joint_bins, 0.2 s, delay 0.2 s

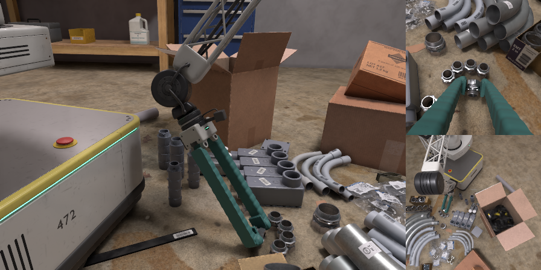R joints 55 81 138 27 -68 -152, 257 -587 37, -11 -58 -81, -98 18 0, 38. Torso joints 110. Camera -346 -636 545, 88 28 -39, 31 -95 2

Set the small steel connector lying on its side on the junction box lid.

130 118 138 114 126 122 0 128
